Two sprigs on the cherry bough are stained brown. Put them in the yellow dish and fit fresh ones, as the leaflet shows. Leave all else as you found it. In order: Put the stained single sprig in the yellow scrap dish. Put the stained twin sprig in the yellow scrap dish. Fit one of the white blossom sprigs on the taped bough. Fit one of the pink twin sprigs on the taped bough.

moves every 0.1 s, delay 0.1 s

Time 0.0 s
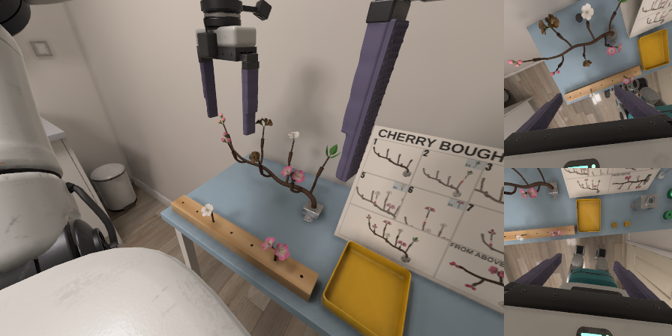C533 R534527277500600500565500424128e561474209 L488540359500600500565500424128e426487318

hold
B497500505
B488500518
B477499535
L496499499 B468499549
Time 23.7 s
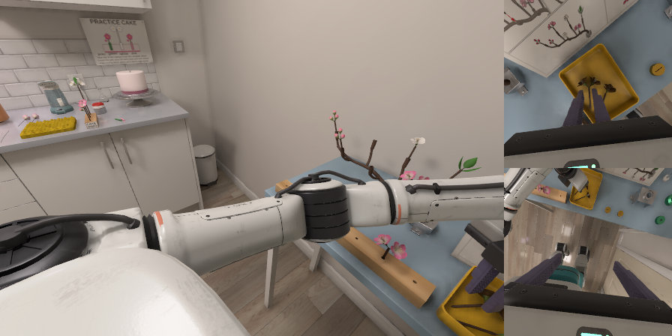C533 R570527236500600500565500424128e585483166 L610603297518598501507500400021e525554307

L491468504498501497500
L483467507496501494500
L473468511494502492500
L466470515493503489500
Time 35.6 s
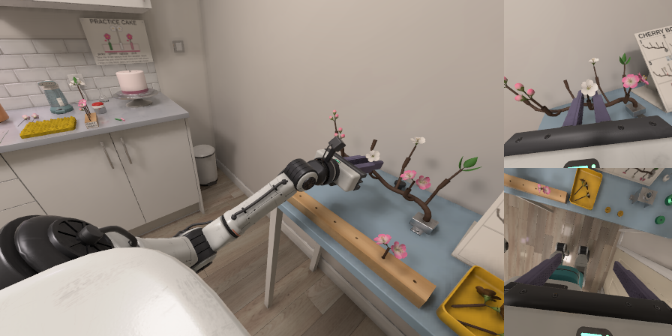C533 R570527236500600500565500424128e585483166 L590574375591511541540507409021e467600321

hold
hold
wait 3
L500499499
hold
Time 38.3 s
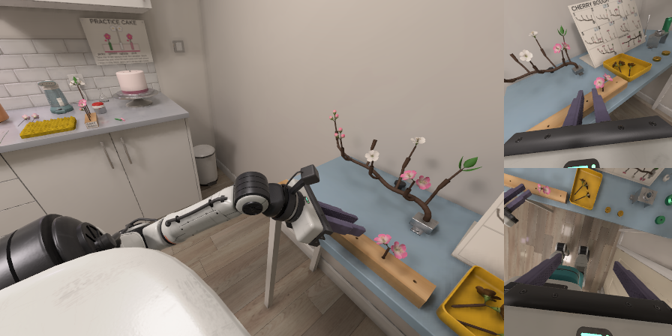C533 R570527236500600500565500424128e585483166 L559589326588547511509506401021e436596322

L503513478
L503506487498501500500
L502502494
hold
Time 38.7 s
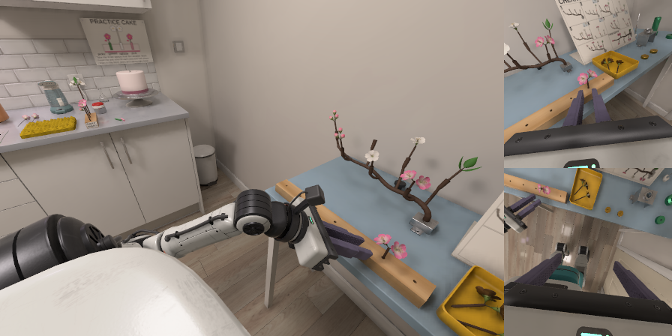C533 R570527236500600500565500424128e585483166 L560594317588548507507502400021e437600317

hold
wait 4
L500501500
hold
L500501500
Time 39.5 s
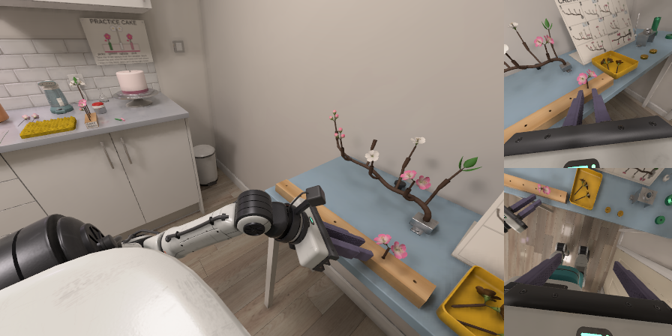C533 R570527236500600500565500424128e585483166 L560594317588548507507502400021e437601317

hold
hold
L504502500500500496500
L508503501501500492500
L512505501501500489500
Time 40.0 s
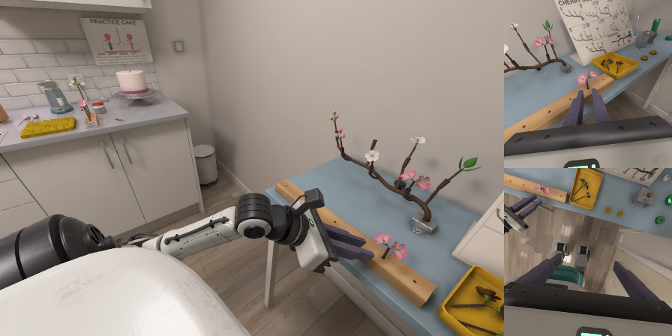C533 R570527236500600500565500424128e585483166 L562595317589544507507502400021e436601316

L516506501501501487500
L519508501501500490500
L521508501501500494500
L521506501500500497500
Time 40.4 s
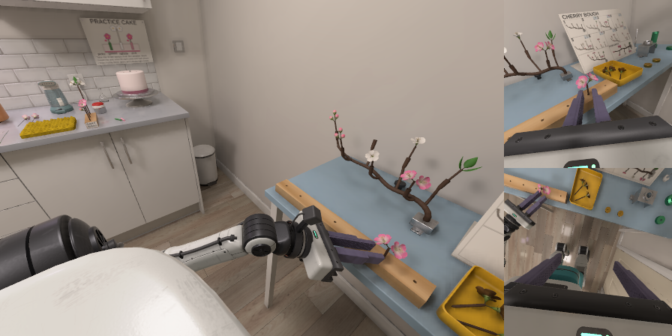C533 R570527236500600500565500424128e585483166 L569598318595530507506502400021e435605308

L517505502
L512503501
L508502501
L505502500
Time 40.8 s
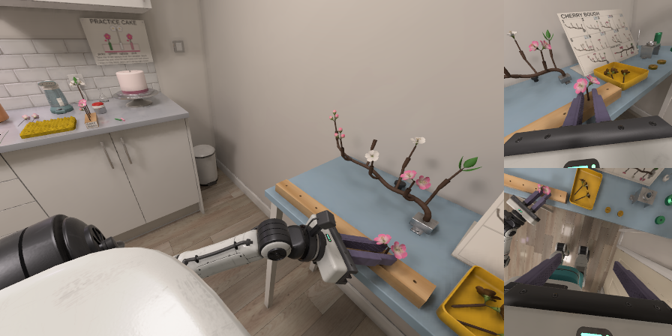C533 R570527236500600500565500424128e585483166 L576599319596528507506502400021e441608307

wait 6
L500500500500500500480
hold
hold
hold
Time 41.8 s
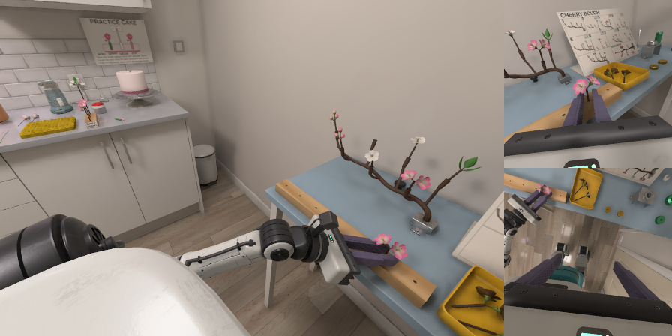C533 R570527236500600500565500424128e585483166 L577600318596528507507502400021e443608307

hold
hold
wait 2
L499496500
L499491500
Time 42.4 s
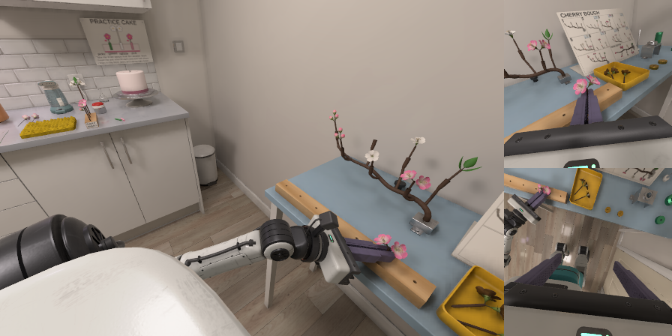C533 R570527236500600500565500424128e585483166 L577600318596528507507502400003e443608307

L500483500
L500477500
L501473504
L502470510499501499500
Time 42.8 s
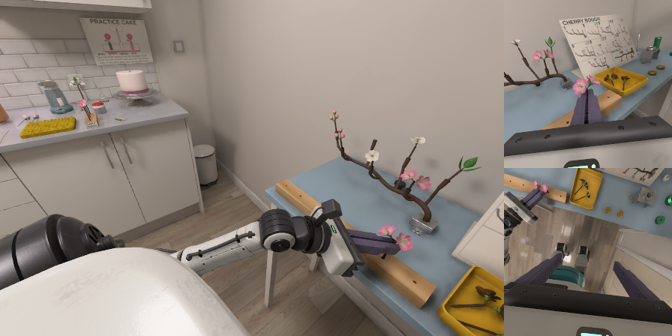C533 R570527236500600500565500424128e585483166 L577591319596528507507502400003e445607310

L504467519498502499500
L507465527497503499500e515481528
L510465533497503499500
L511465535497502499500
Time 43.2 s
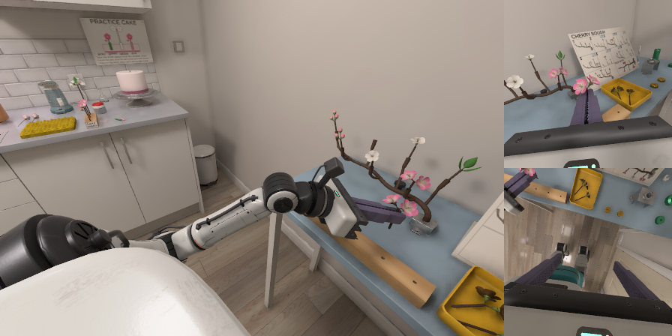C533 R570527236500600500565500424128e585483166 L579577328596527503503498400003e451601320

L512465537497502498500
L513467538497502499500
L514469538497501500500
L516471539497500500500
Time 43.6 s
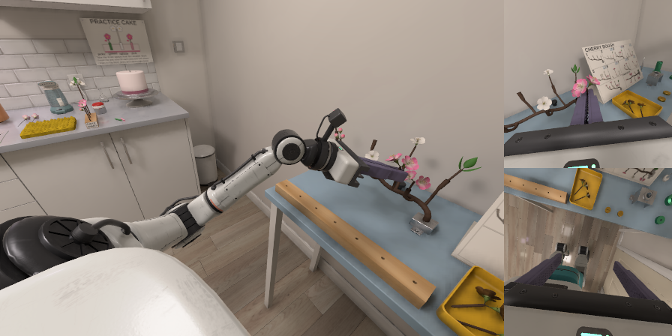C533 R570527236500600500565500424128e585483166 L585562345597526498500493400003e460590331

L518474540497499501500
L520477541497498502500
L521481543497497503500
L521486545497496504500
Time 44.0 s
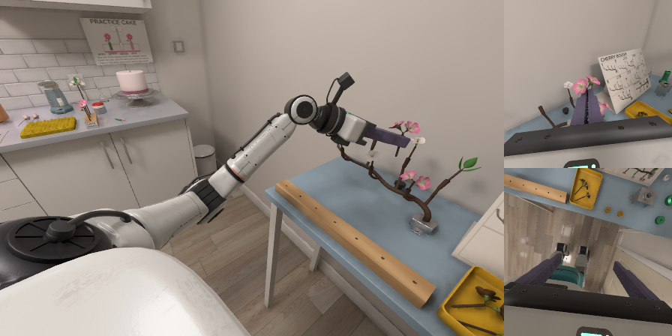C533 R570527236500600500565500424128e585483166 L593550363596528497500488401003e473578338

L520493547497494506500
L519499548498492508500
L515508548499491509500
L510515546500490509500
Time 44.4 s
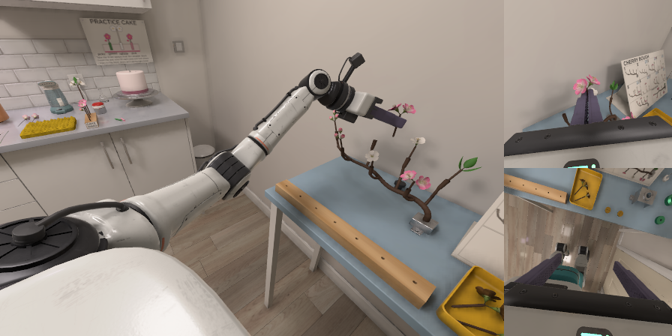C533 R570527236500600500565500424128e585483166 L602548383593537503509484402003e487562340

L505518540500491507500
L502518532500493506500
L501515521501495505500
L500510512501497503500
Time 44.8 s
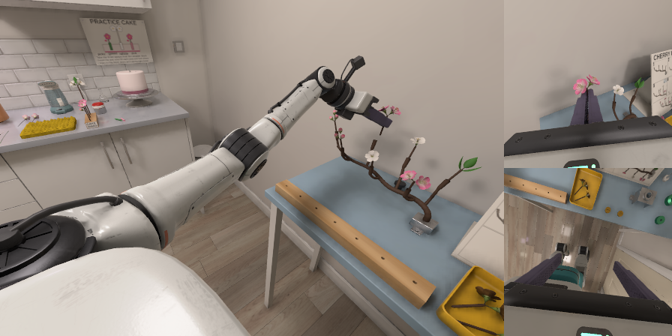C533 R570527236500600500565500424128e585483166 L604555399588546512521485403003e496548339

hold
L500502502500499501500
hold
hold
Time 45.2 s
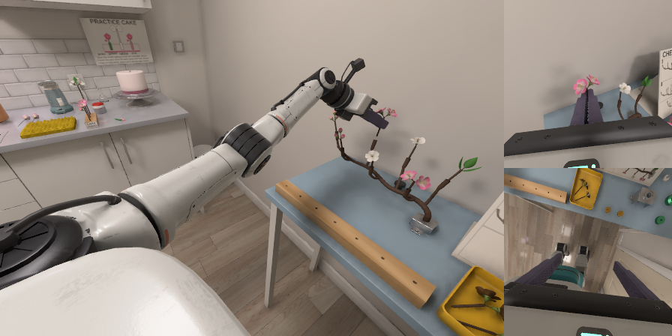C533 R570527236500600500565500424128e585483166 L604556401587548514523486404003e497545338

hold
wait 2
L500501499
L499503499
L498505499
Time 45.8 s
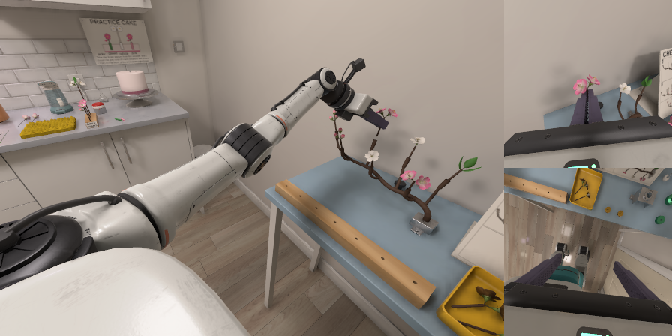C533 R570527236500600500565500424128e585483166 L604557401587548514523486404003e497546338

L499505499
L499506499
L499506499
L499505499
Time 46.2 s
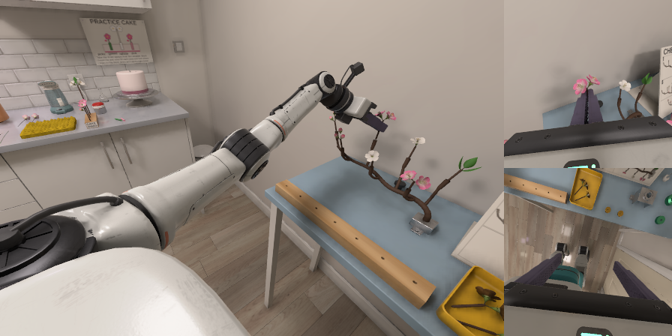C533 R570527236500600500565500424128e585483166 L604559400587548514523486404003e496549338

L499505499
L499505499
L499505499
L499505499
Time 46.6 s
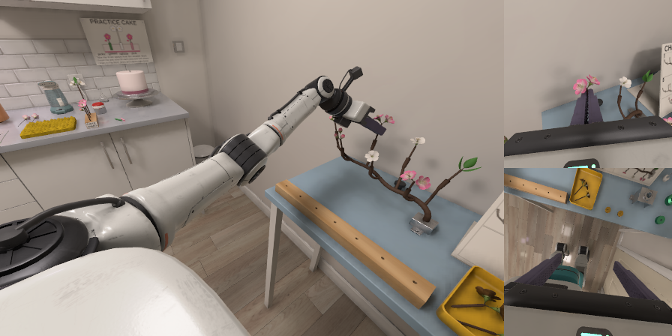C533 R570527236500600500565500424128e585483166 L603561400587548514524486404003e495551339

L499506499
L499506499
L499505499
L499505499
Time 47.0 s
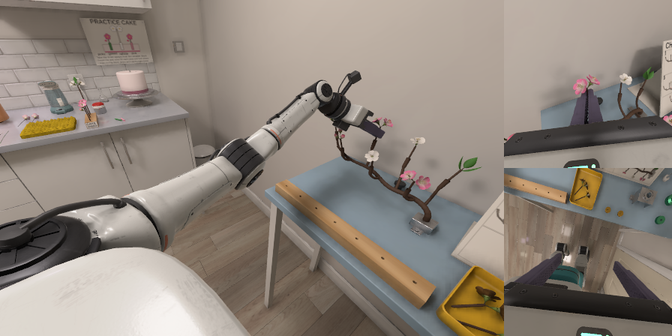C533 R570527236500600500565500424128e585483166 L603564399587548514524486404003e494554339

L499506499
L499506499
L499508498
L499509498
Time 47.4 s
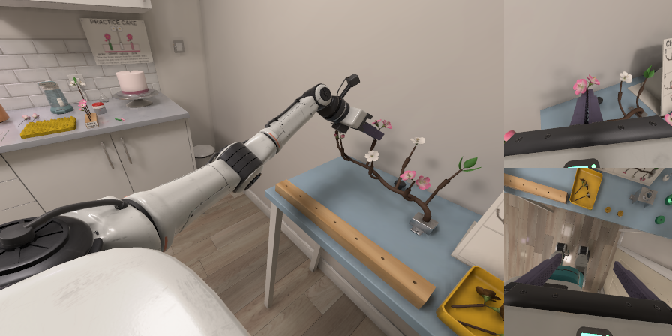C533 R570527236500600500565500424128e585483166 L603565399587547515524486404003e493556339

L500501500500500500500
L500501500499500501500
hold
hold
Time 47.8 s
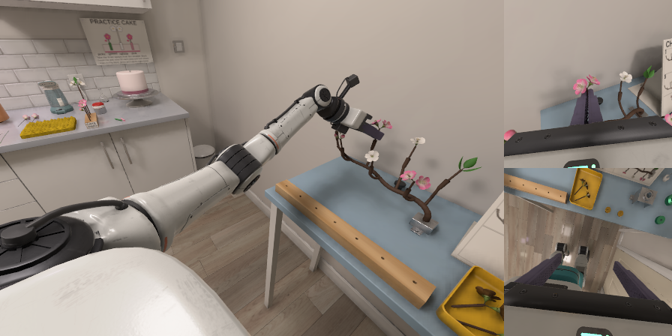C533 R570527236500600500565500424128e585483166 L602565399587547515524486404003e493556339

hold
hold
L500501500500501501517
hold
hold
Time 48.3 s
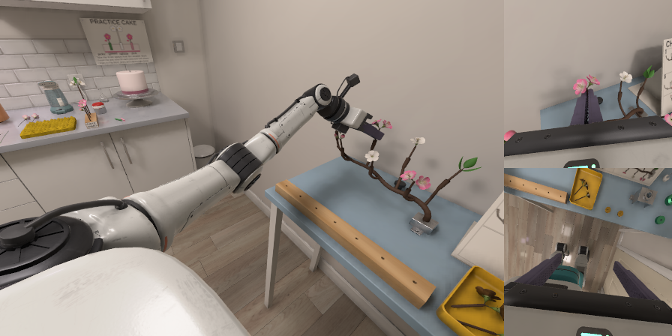C533 R570527236500600500565500424128e585483166 L603565399587547514523486404003e493556339

hold
hold
hold
hold
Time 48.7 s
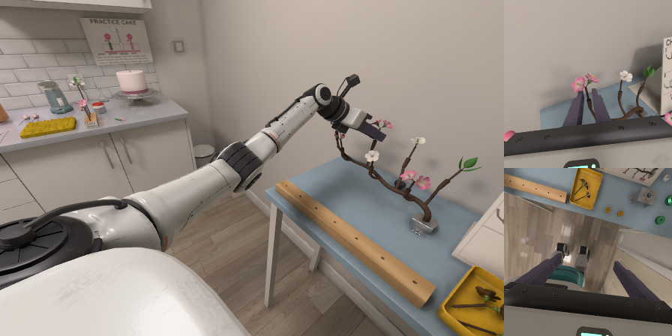C533 R570527236500600500565500424128e585483166 L602565399587548514523486404020e493555339

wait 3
L500499500
hold
hold
L496497499
L490494498
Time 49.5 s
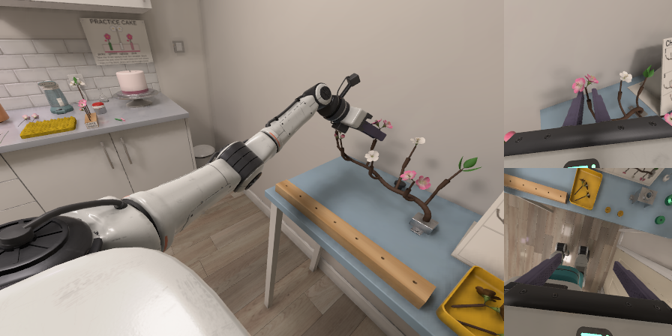C533 R570527236500600500565500424128e585483166 L602565399587548514523486404020e493555339

L481489497
L476484495
L476474496
L478465496
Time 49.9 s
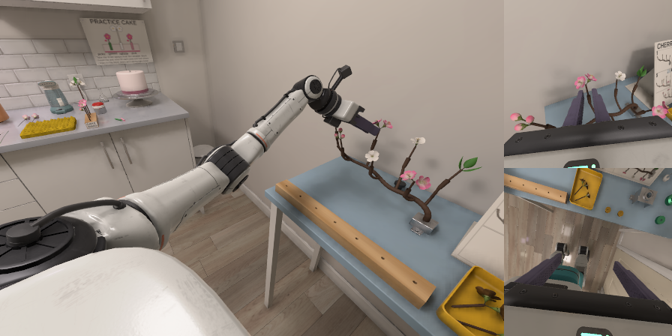C533 R570527236500600500565500424128e585483166 L594559398587548515524486404020e487559341

L481457496
L483453497
L485453497
L486458498
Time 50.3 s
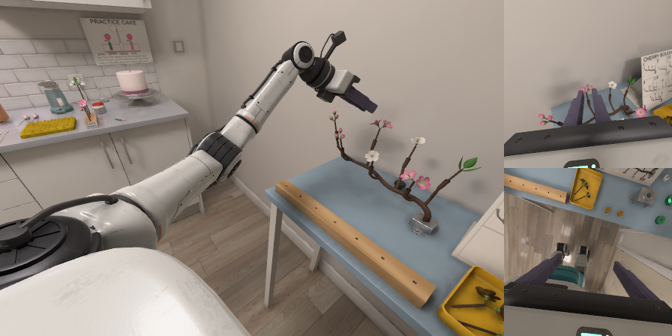C533 R570527236500600500565500424128e585483166 L585539396587547514523486404020e483552344

L489469499
L493480499
L498490500
L500497500
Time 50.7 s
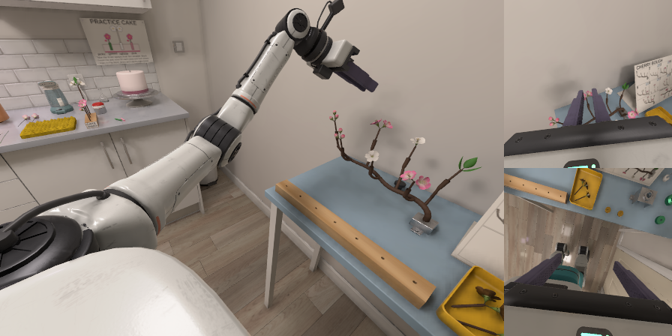C533 R570527236500600500565500424128e585483166 L581527396587548514523486404020e483544345

hold
hold
hold
hold
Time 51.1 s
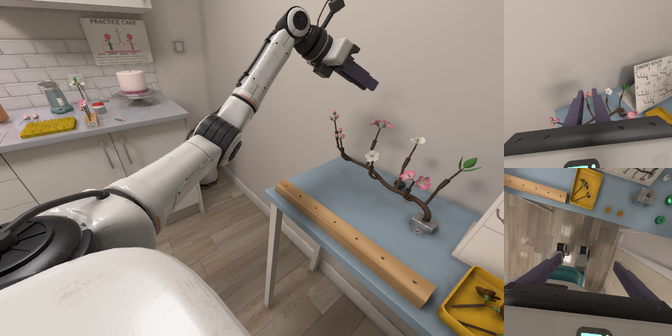C533 R570527236500600500565500424128e585483166 L581527395587548514523486404020e483543345

hold
hold
hold
hold
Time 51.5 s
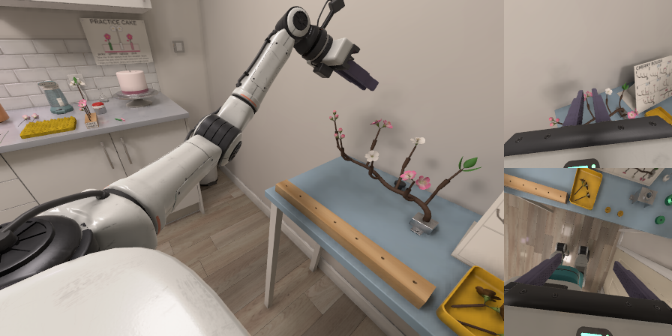C533 R570527236500600500565500424128e585483166 L581527395587548514523486404020e483543345

done
